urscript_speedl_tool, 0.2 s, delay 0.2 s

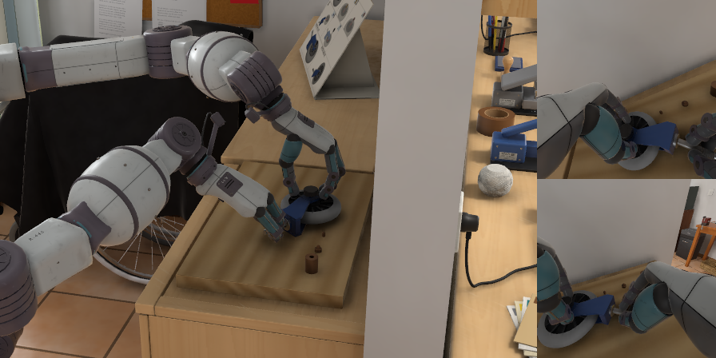R 10 855 1517, 44 82 36, 63 0 -77, 4, tips 21 45 153, 30 67 154, 6 70 154. L 85 825 1616, -2 100 -2, -100 -2 4, 39, tips 21 -28 153, 30 -88 155, 5 -88 154. Camera 916, 0 45 90, 100 0 0

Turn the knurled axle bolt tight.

speedl(in_tool([0.000, 0.000, 0.000, 0.00, 0.00, 0.00]), a=5) # right
rq_move(255) # right
set_thumb([0.000, 0.000, 0.000]) # right
set_index([0.000, 0.000, 0.000]) # right
set_middle([0.000, 0.000, 0.000]) # right
speedl(in_tool([0.004, -0.004, 0.002, 0.00, -0.01, -1.82]), a=5) # left
rq_move(171) # left
set_thumb([0.000, 0.000, 0.000]) # left
set_index([0.000, 0.000, 0.000]) # left
set_middle([0.000, 0.000, 0.000]) # left
